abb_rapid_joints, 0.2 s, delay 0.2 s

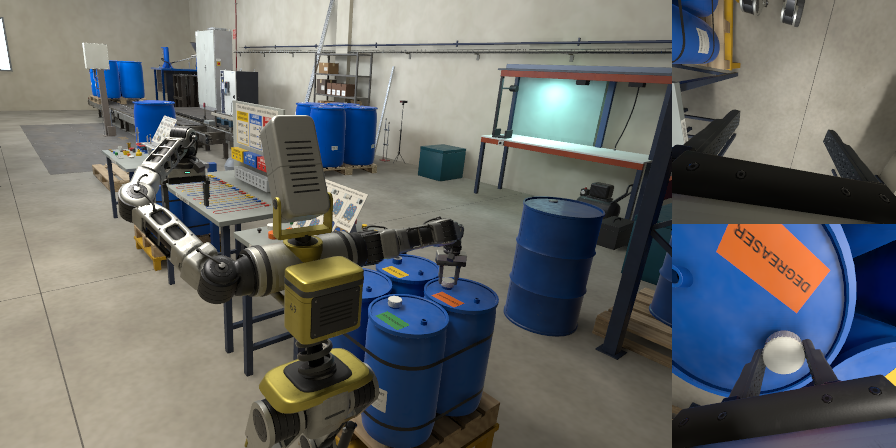R joints 69 94 -97 44 -68 72 164, 196 -754 30, 0 0 -100, 61 80 0, 48. L joints 122 28 -87 69 -68 115 -133, 470 169 386, 0 0 -100, 0 100 0, 110. Torso joints 417. Base. Camera -914 551 804, 78 -53 -32, -55 -83 4
T_ROB_R: MoveAbsJ [68.7,94.3,-96.6,44.1,-68.2,72.1,163.5], vmax, fine, tool0;
T_ROB_R: g_MoveTo 48.5;
T_ROB_L: MoveAbsJ [121.6,28.0,-87.4,69.5,-68.4,115.4,-132.9], vmax, fine, tool0;
T_ROB_L: g_MoveTo 110.0;
Set_torso [416.9];
Set_base [0.0,0.0,0.0];

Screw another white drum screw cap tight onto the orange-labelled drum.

T_ROB_R: MoveAbsJ [68.4,94.1,-96.9,44.0,-67.8,72.1,163.8], vmax, fine, tool0;
T_ROB_R: g_MoveTo 62.4;
Set_base [-0.1,0.1,0.0];
